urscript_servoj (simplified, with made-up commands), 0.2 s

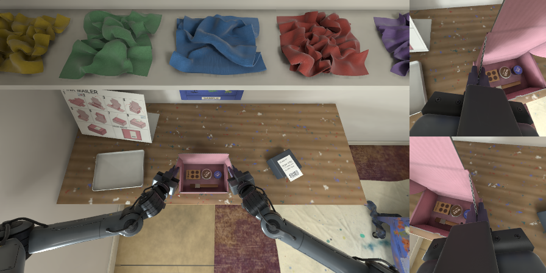R joints -9 42 -56 118 25 -41 23, 358 -122 161, 68 25 -69, 37 -93 3, 6. L joints 19 51 -90 118 36 -45 39, 355 133 161, 68 -25 -69, -37 -93 -3, 6. Torso joints 730. Base. Camera 216 0 937, 36 0 -93, 0 -100 0
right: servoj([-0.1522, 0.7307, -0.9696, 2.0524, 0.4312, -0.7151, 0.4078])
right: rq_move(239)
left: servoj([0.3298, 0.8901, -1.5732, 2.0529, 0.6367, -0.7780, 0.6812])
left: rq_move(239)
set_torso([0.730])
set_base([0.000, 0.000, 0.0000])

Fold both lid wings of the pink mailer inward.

right: servoj([-0.2150, 0.5432, -1.0383, 1.9820, 0.8304, -0.6479, 0.1992])
right: rq_move(255)
left: servoj([0.2169, 0.6860, -1.5922, 1.9616, 1.1023, -0.8033, 0.4439])
left: rq_move(255)
set_base([0.000, 0.000, -0.0002])
